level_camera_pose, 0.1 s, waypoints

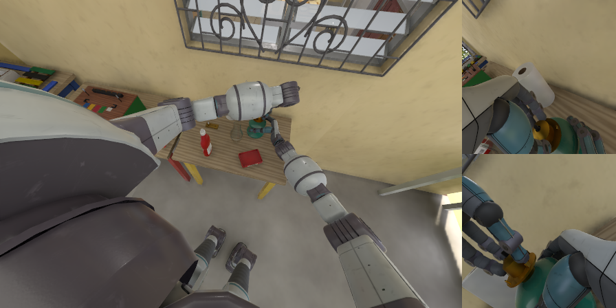R 160 751 597, -81 27 52, 54 1 84, 100, tips 21 -9 153, 29 112 155, 6 110 155. L 159 670 591, 1 100 0, 76 0 -65, 32, tips 22 -29 153, 34 -83 155, 8 -81 154. Base. Camera 835, 0 89 45, 100 0 0
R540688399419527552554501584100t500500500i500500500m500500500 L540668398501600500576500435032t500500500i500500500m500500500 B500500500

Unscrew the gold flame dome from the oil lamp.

R540688399418526551553501585085t501535504i500470498m500485498 L540668398501600500564500423034t500502500i501500500m500498500 B501500500
